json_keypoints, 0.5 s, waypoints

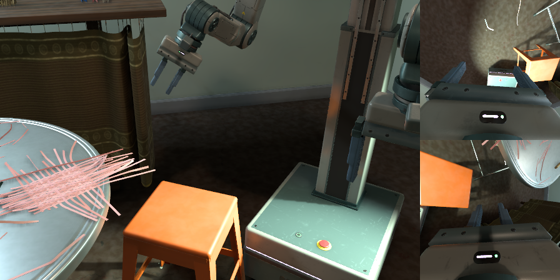R 446 -396 825, 41 -37 -84, 43 -73 53, 36. L 725 240 921, 0 0 -100, 0 -100 0, 110. Camera 1253 270 1264, -73 -46 -51, -54 84 0
{"right": {"points": [396.9, -351.9, 925.9, 433.7, -375.3, 810.6, 457.6, -416.2, 840.0]}, "left": {"points": [724.8, 239.4, 1041.0, 724.6, 174.6, 920.8, 724.5, 304.6, 921.1]}}

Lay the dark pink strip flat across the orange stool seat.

{"right": {"points": [474.4, -311.9, 794.6, 551.6, -351.7, 707.3, 577.9, -365.3, 754.5]}, "left": {"points": [724.9, 239.8, 1040.7, 724.8, 174.9, 920.6, 724.7, 304.9, 920.8]}}
